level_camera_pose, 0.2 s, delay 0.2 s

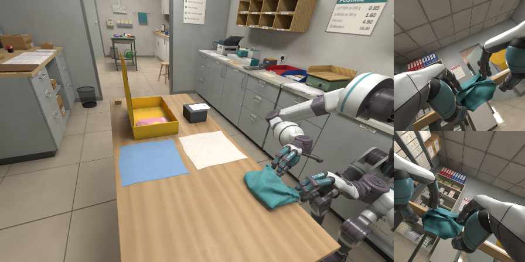R 384 519 578, -63 55 -54, -46 -83 -31, 43, tips 21 26 153, 30 90 155, 6 90 154. L 433 519 463, -83 55 -9, 54 83 13, 45, tips 21 -25 153, 30 -91 154, 6 -91 154. Base. Camera 525, 4 52 86, 100 -7 0
R596630394437555446454417469043t500500500i500500500m500500500 L608630366417555491554583513045t500500500i500500500m500500500 B500500500

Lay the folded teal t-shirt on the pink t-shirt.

R594634394437556446453417469064t500490500i500511500m500510500 L607634364417555491554583513065t501510500i500490500m500490500
